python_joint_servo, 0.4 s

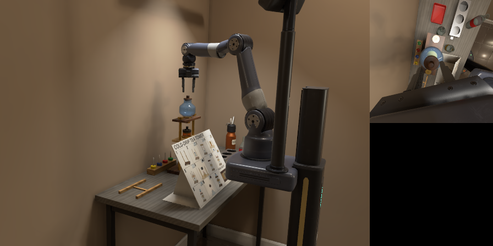R joints 18 27 61 -4 88 43, 522 -168 469, 4 -9 -99, -88 -48 1, 43. Torso joints 575. Base. Camera -305 1444 614, 46 -87 -18, -88 -47 3
arm.servo_j([0.316, 0.470, 1.061, -0.075, 1.543, 0.752])
arm.gripper.move(0.043)
torso.move(0.575)
base.move(0.000, 0.000, 0.000)

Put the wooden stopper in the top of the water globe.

arm.servo_j([0.370, 0.290, 1.175, -0.073, 1.607, 0.701])
